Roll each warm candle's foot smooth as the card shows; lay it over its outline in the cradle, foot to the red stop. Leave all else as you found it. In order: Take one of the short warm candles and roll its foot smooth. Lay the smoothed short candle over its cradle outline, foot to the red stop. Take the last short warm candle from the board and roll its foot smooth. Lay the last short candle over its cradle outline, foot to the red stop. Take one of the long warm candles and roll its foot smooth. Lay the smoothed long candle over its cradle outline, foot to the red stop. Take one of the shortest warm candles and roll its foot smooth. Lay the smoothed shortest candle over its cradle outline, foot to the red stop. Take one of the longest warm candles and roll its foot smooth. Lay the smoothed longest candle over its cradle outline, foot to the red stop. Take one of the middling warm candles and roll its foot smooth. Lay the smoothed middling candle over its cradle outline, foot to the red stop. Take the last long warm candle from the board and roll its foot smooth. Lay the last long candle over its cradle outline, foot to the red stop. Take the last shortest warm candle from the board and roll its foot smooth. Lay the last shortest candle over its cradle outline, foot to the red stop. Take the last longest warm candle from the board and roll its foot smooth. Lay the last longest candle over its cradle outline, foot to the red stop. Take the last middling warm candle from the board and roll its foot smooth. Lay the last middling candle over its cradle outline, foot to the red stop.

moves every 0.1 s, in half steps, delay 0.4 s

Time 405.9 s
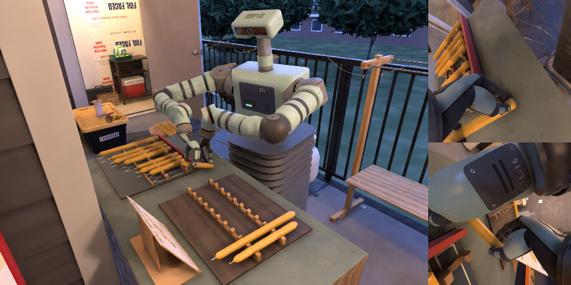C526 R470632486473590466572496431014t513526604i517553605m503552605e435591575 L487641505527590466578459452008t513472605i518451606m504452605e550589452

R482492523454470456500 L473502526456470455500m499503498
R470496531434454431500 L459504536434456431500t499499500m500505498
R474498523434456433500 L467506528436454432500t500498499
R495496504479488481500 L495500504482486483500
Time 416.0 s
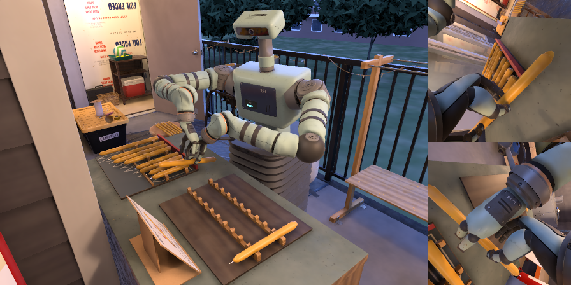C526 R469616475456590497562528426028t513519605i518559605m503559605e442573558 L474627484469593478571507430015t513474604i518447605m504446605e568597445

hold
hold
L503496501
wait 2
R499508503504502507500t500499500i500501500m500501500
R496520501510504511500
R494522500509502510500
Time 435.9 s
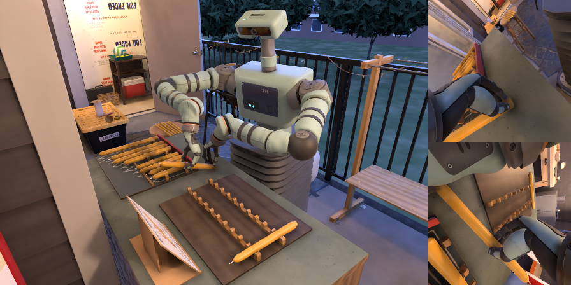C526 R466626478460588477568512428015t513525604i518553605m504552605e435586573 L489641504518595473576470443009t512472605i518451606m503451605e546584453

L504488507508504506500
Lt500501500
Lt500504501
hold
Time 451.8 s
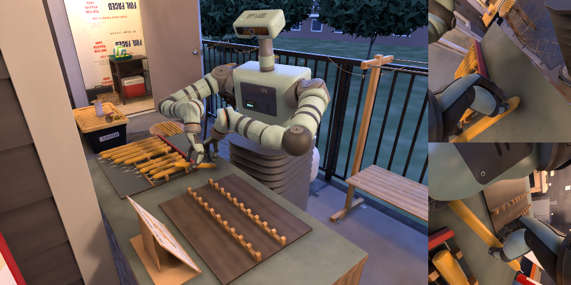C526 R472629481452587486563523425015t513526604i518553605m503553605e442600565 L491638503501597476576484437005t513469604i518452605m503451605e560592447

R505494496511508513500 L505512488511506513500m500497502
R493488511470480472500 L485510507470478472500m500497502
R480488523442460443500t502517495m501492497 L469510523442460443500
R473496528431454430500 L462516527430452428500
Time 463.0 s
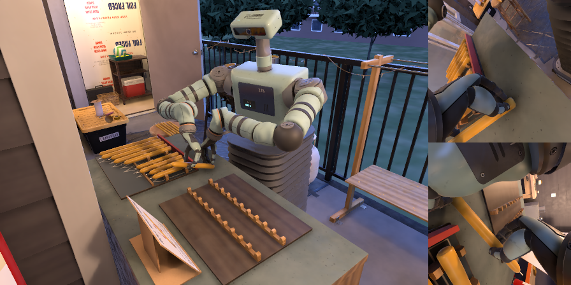C526 R471630481448585491559528425015t512526604i516553605m503553605e442597562 L492641501493598481571491431006t513469604i518451605m504450606e566597445

R476498529431456436500 L466506536433454436500t499500500
R481498521435458441500 L473508526437456441500t500498499m500504499
R499498503487492492500e500524525 L500500500489492491500t500496499m500501500
R516498484543530543500 L525492479546530544500m500499500
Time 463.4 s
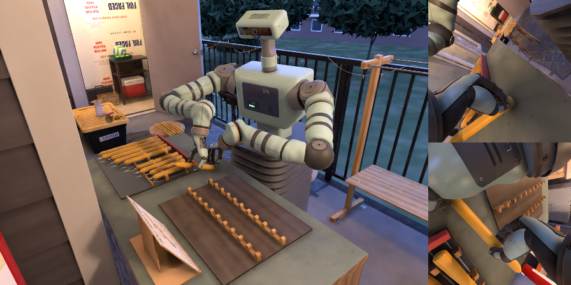C526 R471630481455587483564518426015t512526604i516553605m503553605e442596563 L491641502501596473573481435007t513471605i518451605m503450605e564596446

R531496471567544563500 L538492462567544564500t500495499
R524496476567544563500 L534498464565544563500
R507494496530520528500 L511500488529520531500
R492492515478486478500 L487498517479484480500
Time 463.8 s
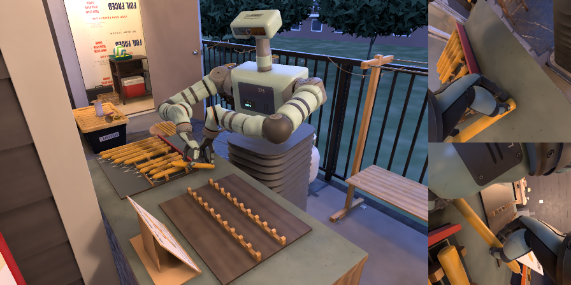C526 R470631482458588479566514426015t512526604i516553605m503553605e441601569 L490641503504595470575477437007t513471605i518451605m503451605e558592448

R481496527454470456500 L476494535456470455500m500504499
R483498520468480473500 L483488526469480470500t500499499
R501500502491492490500 L501486510
R514498491 L514490498t500502500
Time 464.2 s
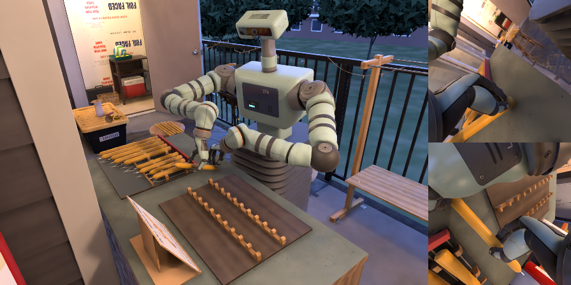C526 R473630479441581503552540424015t512526604i516553605m503553605e444591557 L493641500484598490567503426006t513469604i518451605m503449606e571600444

Rt502518494i501486495m500494498 Lm500499500
Lt500502501
L498498507499500498500
hold
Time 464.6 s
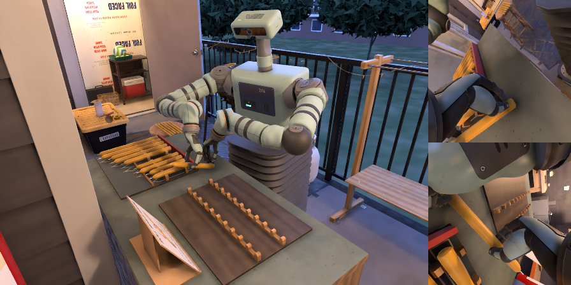C526 R471630481453587486563522426015t512526604i516553605m503553605e441598565 L492639503498597476573484433004t513468604i518451605m503452605e561592446

hold
hold
hold
R504498501 L504496499
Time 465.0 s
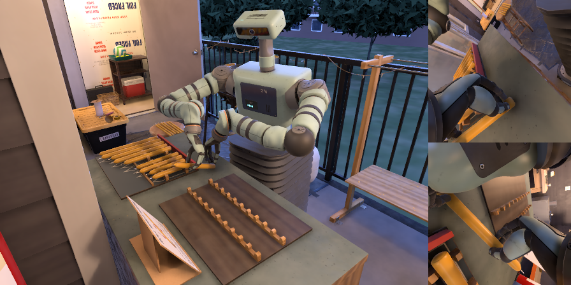C526 R471630481453587486563522425015t512525604i518553605m503553605e441598565 L492639503499597476573484433006t513470604i518451605m503451605e561592446

R504498501 L506496498
L504498499
hold
hold
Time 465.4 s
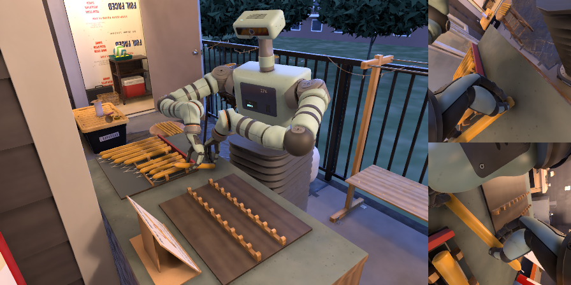C526 R472630481453587486563522426015t512525604i518552605m503553605e441598565 L492639503499597476573484433006t513470604i518451605m503451605e561592446

R503494501 L509490495t500504500i500496500m500496500
L519480488t500509500i500491500m500489500
R499494503500502494500 L529472478500498500500t500510500i500490500
R493492504499502485500 L536466467501496497500
R485492507500504475500 L536468461503492497500
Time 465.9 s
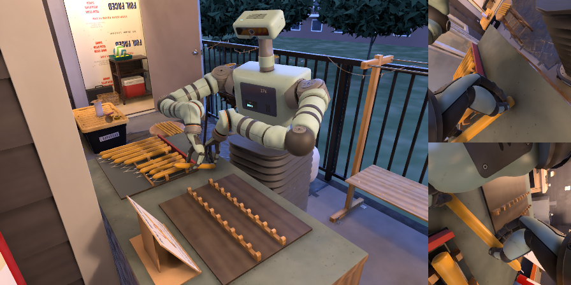C526 R472630481453587486563522426015t512525604i518552605m503553605e441598565 L493638502499597476573484433008t513471604i518451605m503450605e562591445

R480492511503506463500 L531472459503490497500
R478492511503506457500 L528474457504488494500
R477490512501508458500e497522528 L528474457504488494500
R470492516502508460500 L528474455504488494500
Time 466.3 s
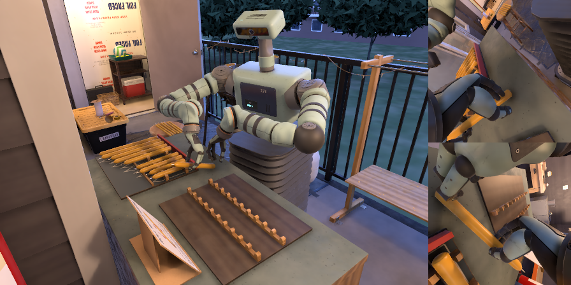C526 R471630481460591487564517425015t512525604i518552605m503553605e440599568 L499633496500597477574484435026t513480604i518441605m503441605e571585441

R459494524501506464500 L529474455504486494500
R436496537501504472500 L529476455503486495500
R415498551502504480500t503519494 L528476455503488495500
R401498559500502487500 L528474455504488492500
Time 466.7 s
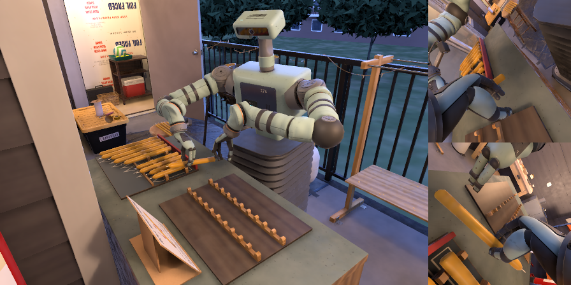C526 R467629484490599490562498421015t512525604i518552605m503553605e439602575 L506628486505598480579484441027t513480604i518441605m503440605e583580439

R396498561501502489500 L530474457504488492500
R398500561501502491500 L530474457503488495500
R403500559502500493500 L528476455503486495500
R417502550503500495500 L528476457504488494500
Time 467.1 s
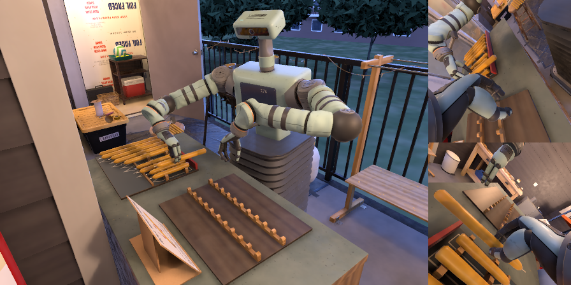C526 R451628493509599491558487419015t512525604i518552605m503553605e436603587 L512622476511598484584483449027t513480604i518441605m503440605e593574438

R435504540501502497500 L527478460505490496500
R456502527 L521482468503490497500
R474500517502500499500 L515488481
R490498508 L508492491499498498500
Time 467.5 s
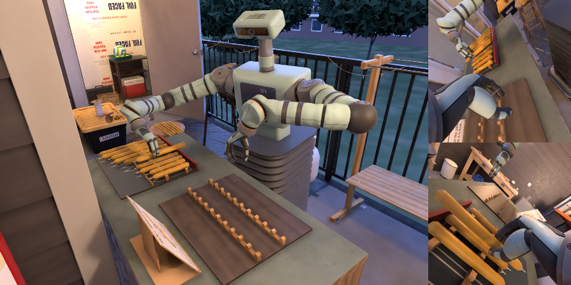C526 R429629506516598491556483419015t512525604i518552605m503553605e435601593 L518617466516598489588480457027t513480604i518441605m503440605e602570439

R499498503
hold
hold
hold
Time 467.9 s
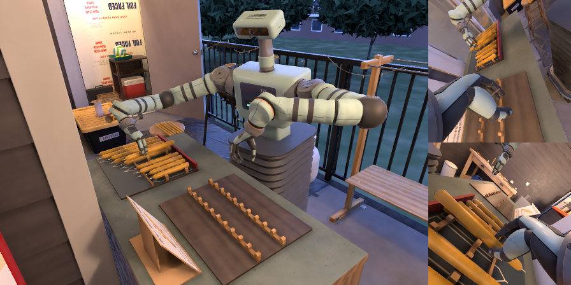C526 R420630511518598491555482419015t512525604i518552605m503553605e435600593 L522614460519598492590480461027t513480604i518441605m503440605e606568440

Rt504519493i499487495
L501498502
R501496502 L499498504
hold
hold
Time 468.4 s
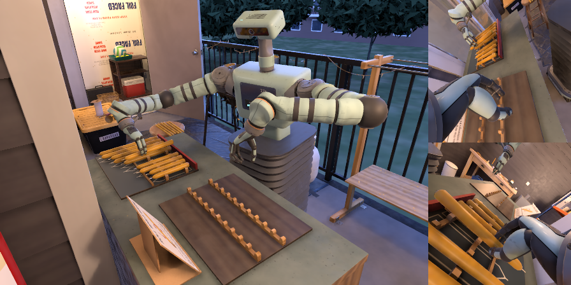C526 R420630511518598491555483419015t513525604i518552605m503553605e435600593 L522614460519598492590479462027t513480604i518441605m503440605e606568440

hold
R503506503499500503500
R503516503496498506500
R504524501494498506500
R504530501496498506500
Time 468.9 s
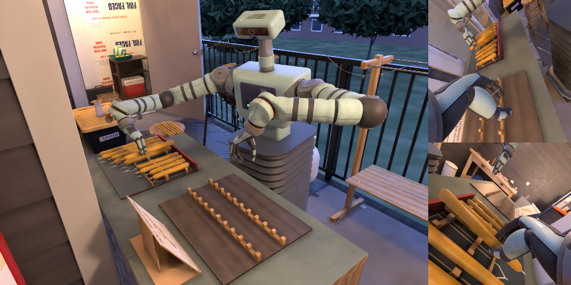C526 R420630511518598491555483419015t513525604i518553605m503553605e435600593 L522614460519598492590479462027t513480604i518441605m503440605e606568440

R503526501497498505500
R503520503
R503510501498500501500
R503504501
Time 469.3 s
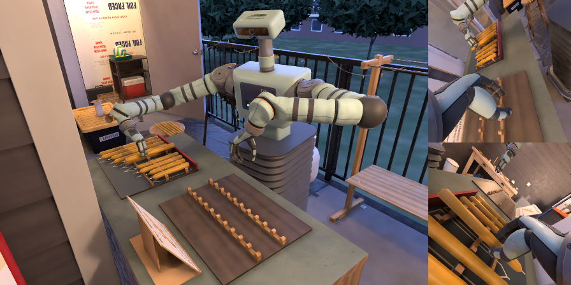C526 R420635511514598488557482420015t513525604i518553605m503553605e436604595 L522614460519598492590479462027t513480604i518441605m503440605e606568440

hold
R503498501
hold
hold
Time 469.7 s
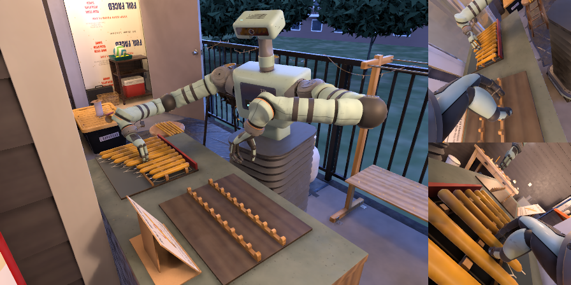C526 R420639511513598487558482420015t513525604i518553605m503553605e437606595 L522614460519598492590479462027t513480604i518441605m503440605e606568440

hold
Rt501514495i499490497m501496498
R501494502t500505499i500497499m500499499
Rt500499500i500501500m500501500
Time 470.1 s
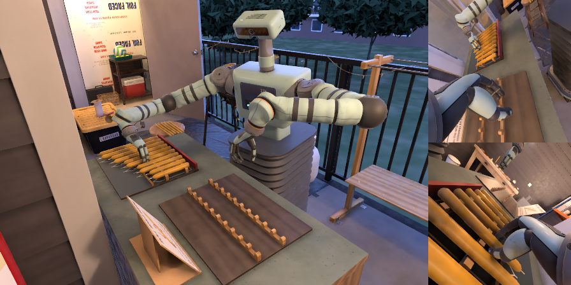C526 R420640511512598487558482420015t513525604i518553605m503553605e437606595 L522614460519598492590479462027t513480604i518441605m503440605e606568440

R503492501i500501500
R501488504t501499500i500502500m500502500
R499480504t501498500i500502500m500503500
R502468506501502502500t500497500i500503500m500503500
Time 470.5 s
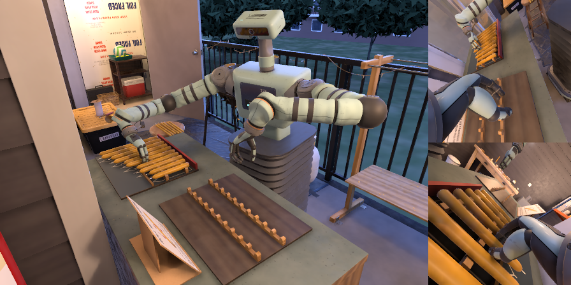C526 R420639511513598487558482420018t513523604i518554605m503554605e437606595 L522614460519598492590479462027t513480604i518441605m503440605e606568440

R506456506503504501500t500498500i500502500m500503500
R520450508508514504500
R541450510514524506500
R565448513521536508500i500501500
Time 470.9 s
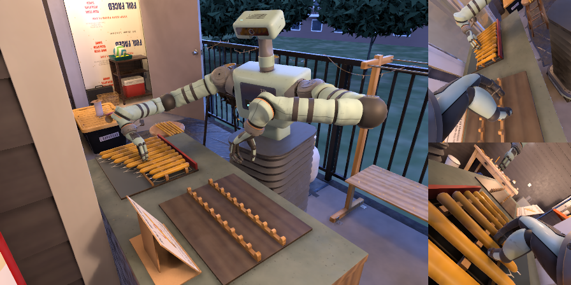C526 R420635511512599487557483420022t513522604i517556605m503556605e436604596 L522614460519598492590479462027t513480604i518441605m503440605e606568440

R578448515526544510500t499500500
R583452515526546510500
R578454513525544511500 L502498499
R557464509520534508500
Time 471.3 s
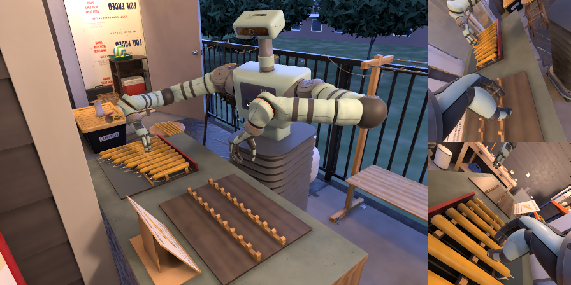C526 R430623514504600499538498408025t513521604i517558605m503558605e434595604 L522614460519598492590479462027t513480604i518441605m503440605e606568440

R537476505512524505500
R518486505506512500500
hold
hold
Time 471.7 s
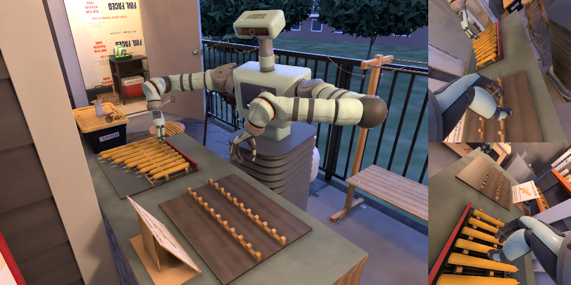C526 R444615517498599515509515402025t512521604i517558605m503558605e432582605 L522614460519598492590479462027t513480604i518441605m503440605e606568440

R501498502500500500500
R503498501
hold
hold
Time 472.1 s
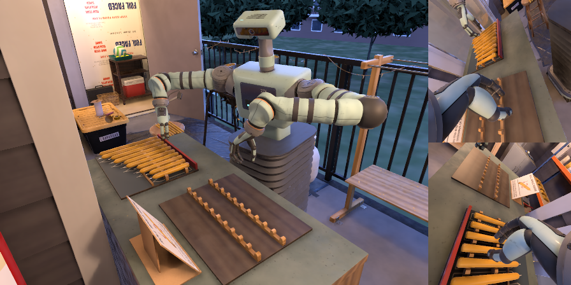C526 R446614517499599517506517402025t512521604i517558605m503558605e432580604 L522614460519598492590479462027t513480604i518441605m503440605e606568440

hold
hold
hold
hold
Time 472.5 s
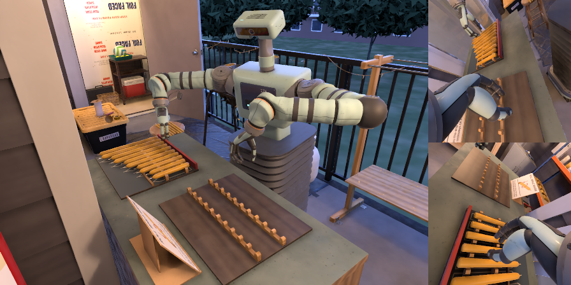C526 R446614517499598517506517402025t512521604i517558605m503558605e432580604 L522614460519598492590479462027t513480604i518441605m503440605e606568440

hold
hold
hold
hold
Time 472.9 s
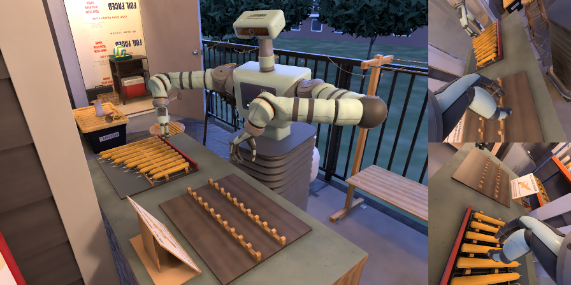C526 R446614517499598517506517402025t512521604i517558605m503558605e432580604 L522614460519598492590479462027t513480604i518441605m503440605e606568440

hold
hold
hold
hold
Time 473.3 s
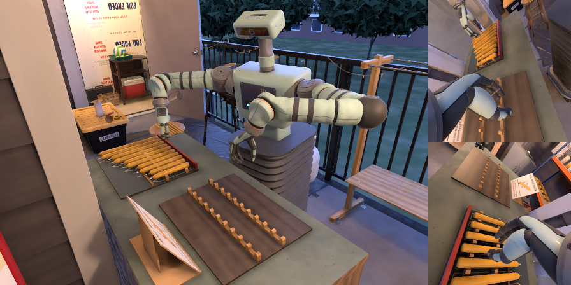C526 R446614517499598517506517402025t512521604i517558605m503558605e432580604 L522614460519598492590479462027t513480604i518441605m503440605e606568440

done
